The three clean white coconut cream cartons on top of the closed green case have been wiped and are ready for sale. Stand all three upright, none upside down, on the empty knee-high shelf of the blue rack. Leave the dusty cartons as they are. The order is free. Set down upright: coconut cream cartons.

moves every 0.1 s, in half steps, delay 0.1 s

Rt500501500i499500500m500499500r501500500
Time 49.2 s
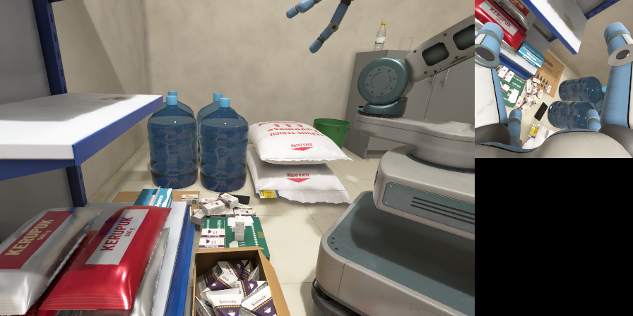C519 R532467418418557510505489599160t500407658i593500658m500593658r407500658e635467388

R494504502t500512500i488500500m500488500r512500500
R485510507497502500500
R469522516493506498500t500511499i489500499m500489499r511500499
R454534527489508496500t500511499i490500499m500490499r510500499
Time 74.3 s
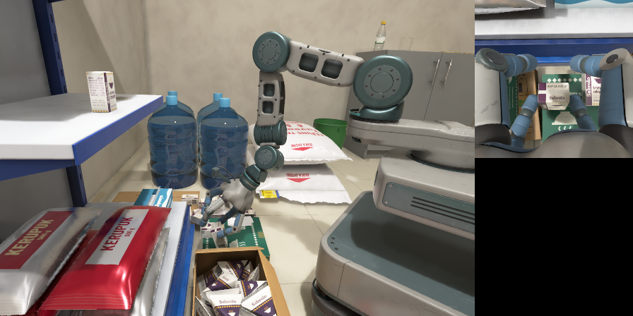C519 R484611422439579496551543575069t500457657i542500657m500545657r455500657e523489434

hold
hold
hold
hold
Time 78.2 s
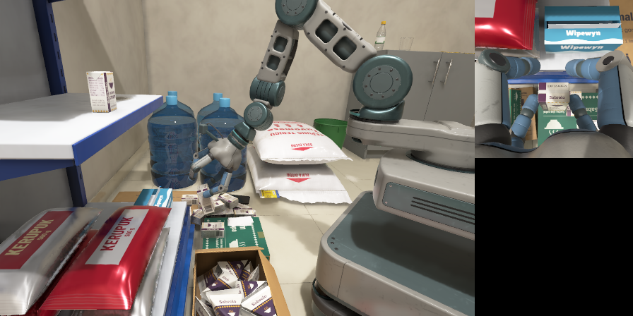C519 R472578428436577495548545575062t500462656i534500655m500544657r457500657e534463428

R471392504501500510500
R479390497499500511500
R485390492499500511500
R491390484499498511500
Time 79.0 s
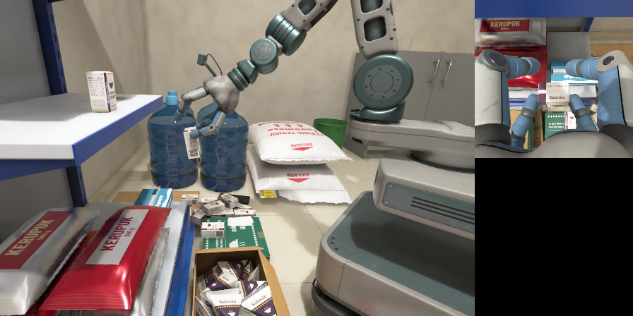C519 R467532423424565494540554574062t500462656i534500655m500544657r457500657e562441412

R510398460500498516500e581488459
R500400466499500514500
R485404471499500511500
R463412479
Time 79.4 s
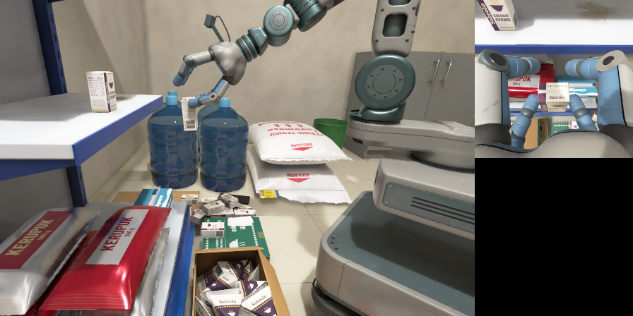C519 R468511415418557493534558574062t500462656i534500655m500544657r457500657e579438403

R444420488500498503500
R430436492
R421454492498500501500
R414474490
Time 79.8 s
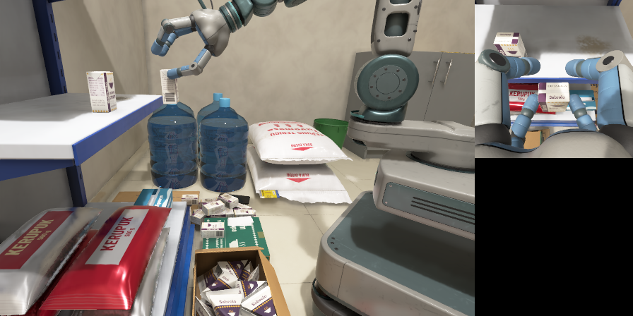C519 R455495412417555492532559574062t500462656i534500655m500544657r457500657e577438401

R411490492
R414504493
R420510493
R434514494
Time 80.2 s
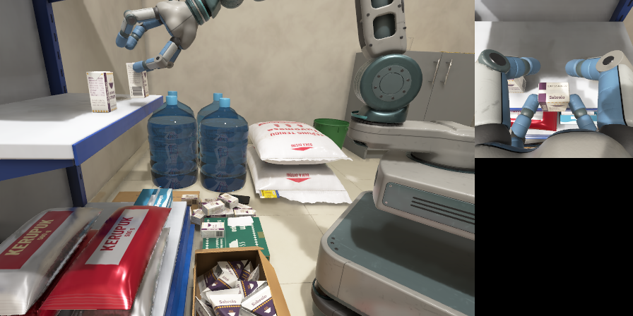C519 R437494410417555492532559574062t500462656i534500655m500544657r457500657e562440403

R449518496
R469520498
R483520499
R493514501
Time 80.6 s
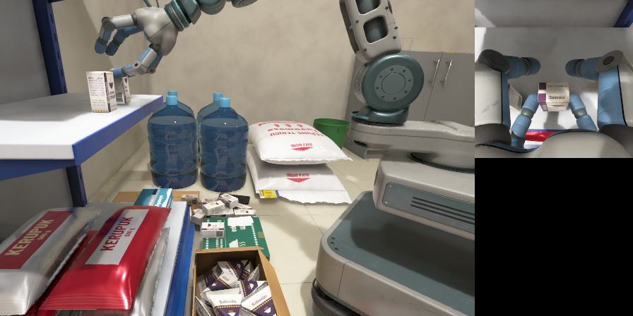C519 R428498409417555492532559574062t500462656i534500655m500544657r457500657e551444403

R498508501
hold
R500506500
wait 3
Rt500495501i505500501m500496499r504500499
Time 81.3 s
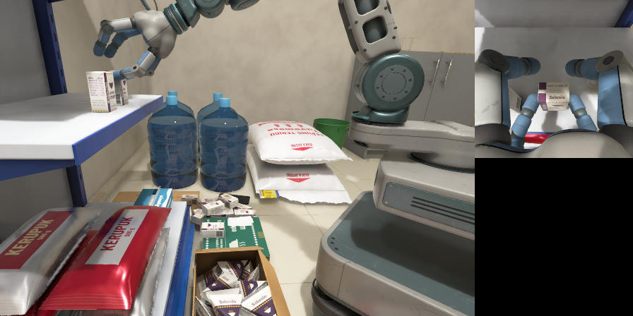C519 R427499409416554492532559574062t500462656i534500655m500543657r457500657e550445404

Rt500488501i514500502m500505500r494500500
Rt500483502i520500503m500512501r488500501
Rt500487501i517500502m500512501r487500501
Rm500509501
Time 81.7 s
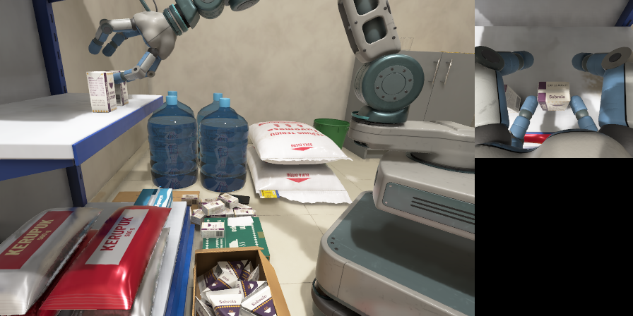C519 R427499409417555492532559574083t500448657i549500657m500551657r450500657e550445404

Rm500504500r496500500
Rm500501500r499500500
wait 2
R510498502t500495500i505500500m500505500r495500500
R521496503
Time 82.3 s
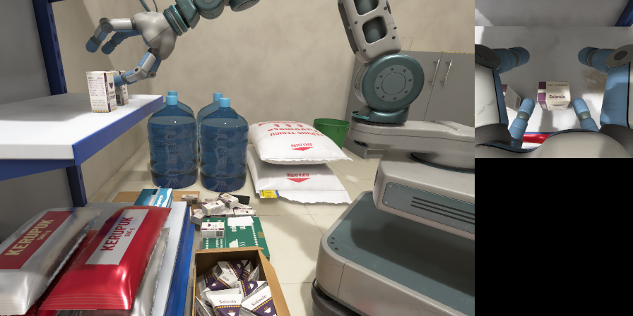C519 R427499409417555492532559574093t500444657i556500658m500556658r444500658e550444404

R538492504r496500500
R554492504
R575492507
R590496509i501500500
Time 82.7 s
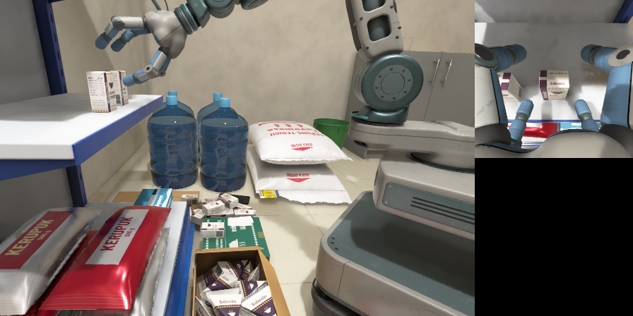C519 R435498410416554492532559574102t500439657i560500658m500561658r439500658e557442403

R596510509
R596528509
R587548509
R577564510500500497500
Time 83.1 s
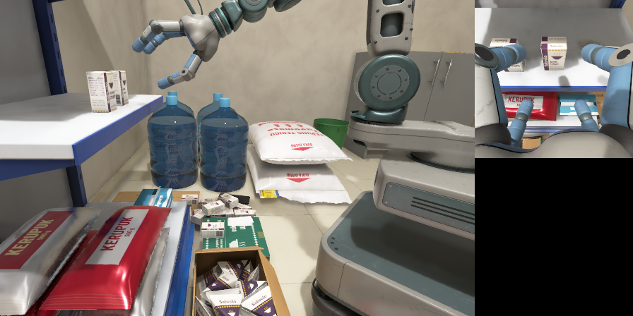C519 R454500412416554493532559574102t500439657i561500658m500561658r439500658e573438401

R554582514
R530590519500500494500
R503598524499500490500
R484600527501500489500
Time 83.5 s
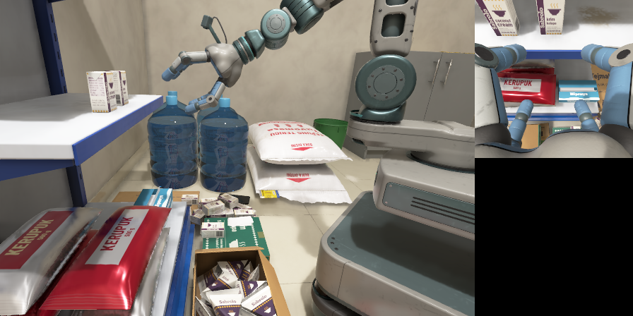C519 R466516415417555493533559574102t500439657i561500658m500561658r439500658e575438404

R476604534502502487500
R475604535502502487500
R479604534499502487500
R485604534499502487500
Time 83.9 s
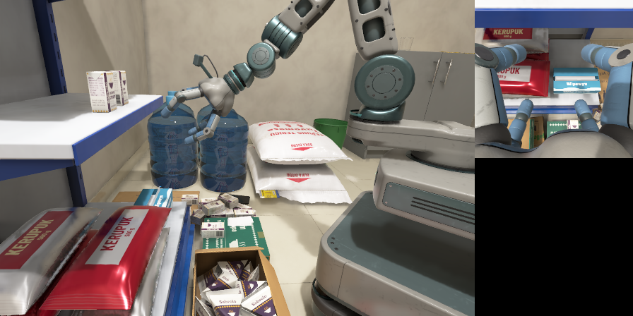C519 R461541422423564494539554574102t500439657i561500658m500561658r439500658e552445416

R492604536501502489500
R499606538501502489500
R509606540501502489500
R516604539502502487500
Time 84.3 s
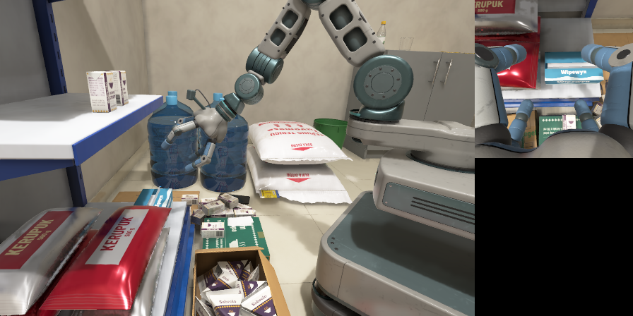C519 R460560429428569495544551574102t500439657i561500658m500561658r439500658e542454423

R521602540502502487500
R526602539501502489500
R527602534499502490500
R526600530501500492500
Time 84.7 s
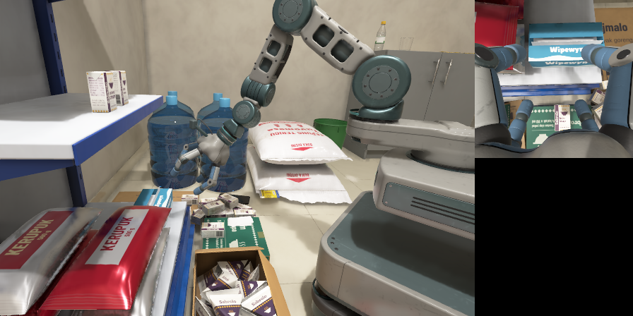C519 R464583437434575496549546574102t500439657i561500658m500561658r439500658e533468433

R520592520502500493500
R515580514
R507558508500500497500
R504538505
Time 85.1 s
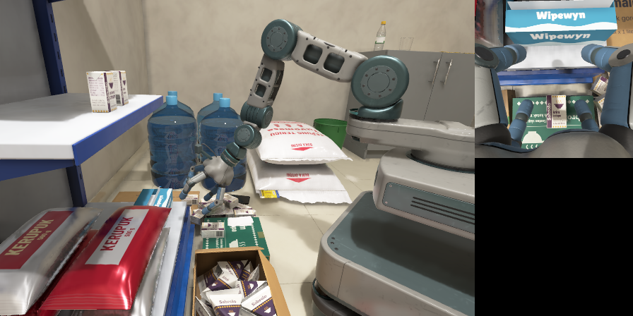C519 R468602442438578497551544574102t500439657i561500658m500561658r439500658e528483441

R502518499
hold
hold
hold
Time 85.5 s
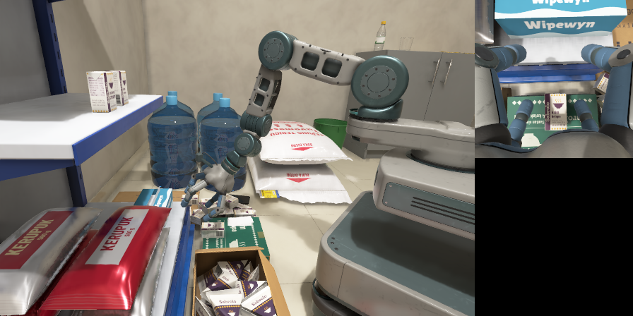C519 R469608442439579496552543574102t500439657i561500658m500561658r439500658e527488442

R498512501
R498528501
R501550502500498500500
R501562502500496500500
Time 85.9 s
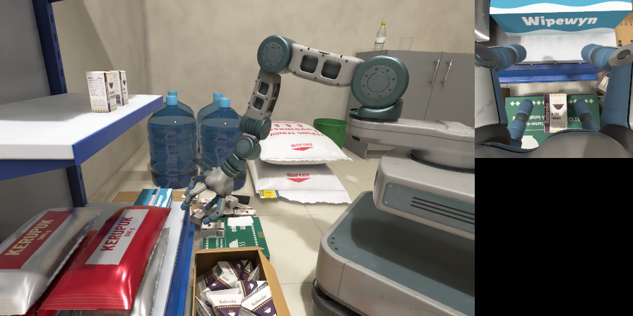C519 R468612443439579496551543574102t500439657i561500658m500561658r439500658e527490442

R501564502
R500554500t500506500i494500500m500494500r506500500
R500538500t500512500i488500500m500488500r512500500
R501524502t500512500i488500500m500488500r512500500
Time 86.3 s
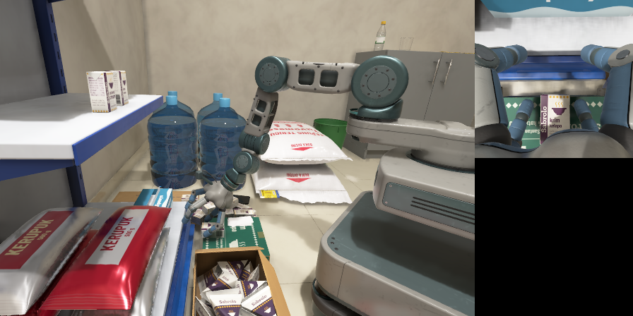C519 R469624443439579495550543575096t500443657i558500658m500558658r442500658e526503444

R501512502t500512500i488500500m500488500r512500500
R503506500t500501500i498500500m500498500r502500500
R503502500t500504499i493500498m500493498r507500498
R504502499t500507498i488500497m500488497r512500497
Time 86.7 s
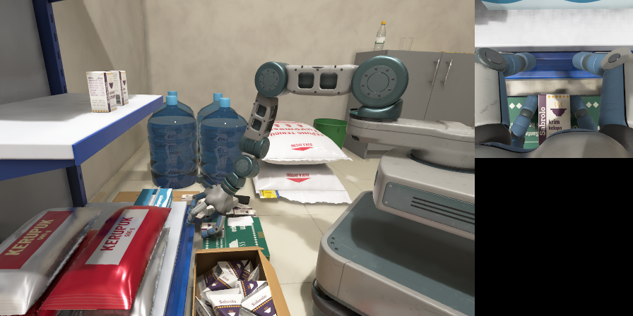C519 R469627443439579495550543575075t500453657i547500658m500548658r453500658e526506444

R504502499t500509498i486500497m500486497r513500497
R503502500t500506499i491500498r511500498
hold
hold
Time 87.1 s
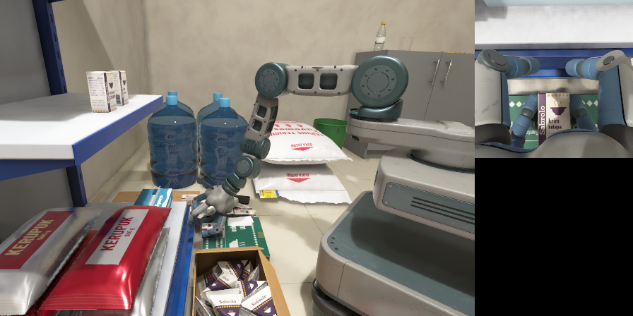C519 R470627443439579495550543575062t500463655i534500655m500543657r457500657e526507444

hold
R504492502t500494501i508500502m500499500r501500500
R508484501
R517472501t500496501
R524464500
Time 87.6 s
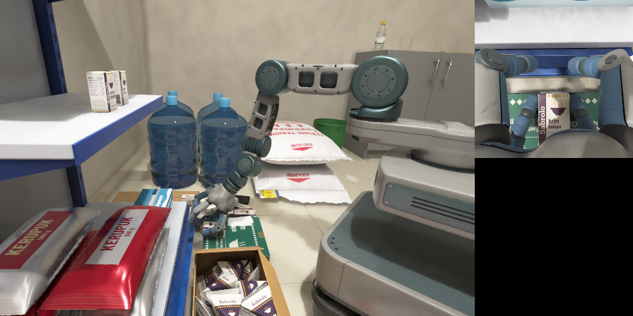C519 R471625443439579495550543575068t500458656i540500656m500545657r456500657e527505445

R532458504
R537460503
R538462504
R531464502
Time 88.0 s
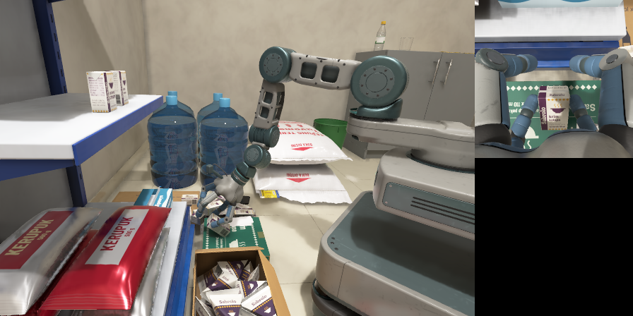C519 R478617444439579496550543575069t500457657i541500656m500545657r455500657e529496448

R523472502
R514480501
R507490502
hold
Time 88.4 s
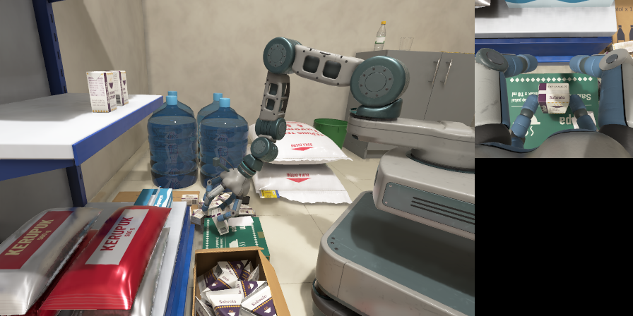C519 R482611444439579495550543575069t500457657i541500656m500545657r455500657e532490450

hold
hold
hold
hold
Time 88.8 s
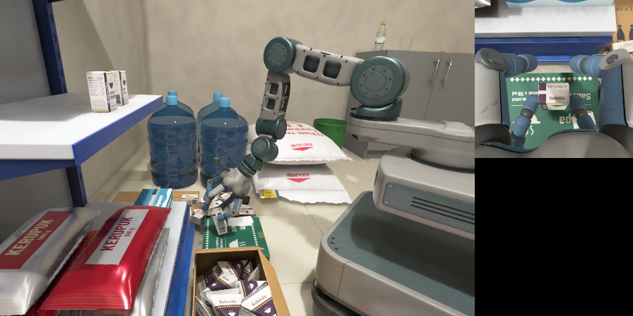C519 R482611444439579495550543575069t500457657i541500656m500545657r455500657e532490451

hold
hold
hold
hold
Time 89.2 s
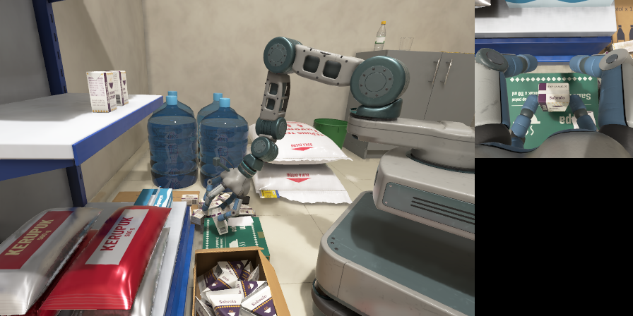C519 R482611444439579495550543575069t500457657i541500656m500545657r455500657e532490451

hold
hold
hold
hold
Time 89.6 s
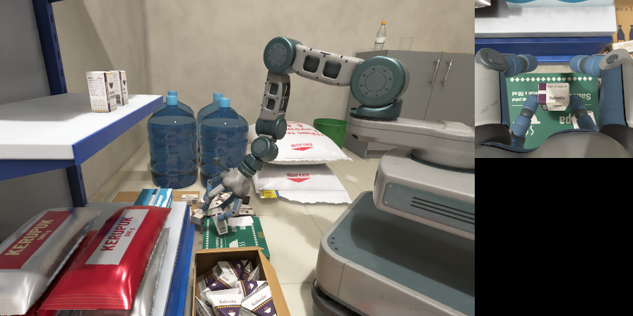C519 R482611444439579495550543575069t500457657i541500656m500545657r455500657e532490451

hold
hold
hold
hold
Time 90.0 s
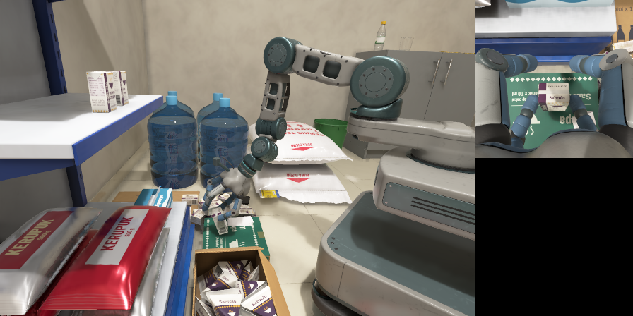C519 R482611444439579495550543575069t500457657i541500656m500545657r455500657e532490451

hold
hold
hold
hold
hold
